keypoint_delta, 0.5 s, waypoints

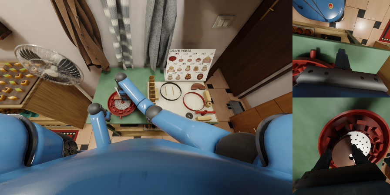R -173 712 418, -4 100 0, -4 0 -100, 66. L -300 759 223, 1 100 0, -100 1 2, 0. Base. Head 0 61. Camera 805, 0 87 49, 100 0 0

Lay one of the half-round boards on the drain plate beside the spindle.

R501511497500500488497500510 L500500500 B500500500
